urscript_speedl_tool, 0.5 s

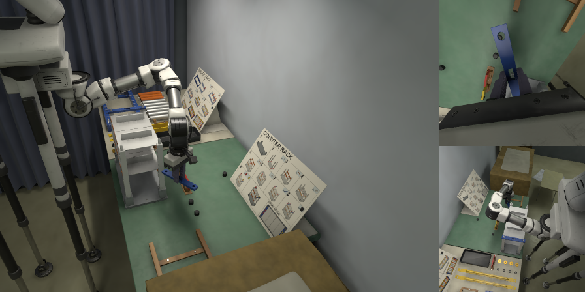R -110 725 875, 0 100 0, -58 0 -82, 23. Base. Camera 908, 3 55 84, 100 -6 0

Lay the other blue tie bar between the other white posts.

speedl(in_tool([-0.051, 0.015, -0.160, 0.01, 0.00, -0.70]), a=5)
rq_move(255)
set_base([0.000, 0.000, 0.000])
